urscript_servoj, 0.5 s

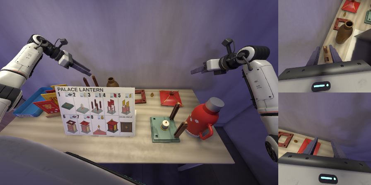R joints 62 19 -30 68 -136 74 -5, 743 -169 264, 64 31 -71, 43 -90 0, 60. L joints 57 61 -26 52 -92 88 -61, 566 537 225, 43 -39 -81, -67 -74 0, 42. Torso joints 395. Base. Camera 147 26 586, 67 22 -71, 31 -95 0
servoj([1.0878, 0.3284, -0.5150, 1.1834, -2.3742, 1.2863, -0.0791]) # right
rq_move(135) # right
servoj([0.9963, 1.0677, -0.4623, 0.9003, -1.6069, 1.5437, -1.0700]) # left
rq_move(171) # left
set_torso([0.395])
set_base([0.000, 0.000, 0.0000])

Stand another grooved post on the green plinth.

servoj([1.0881, 0.3279, -0.5152, 1.1824, -2.3745, 1.2861, -0.0793]) # right
servoj([0.9525, 1.0537, -0.4642, 0.9054, -1.6023, 1.4970, -1.0758]) # left
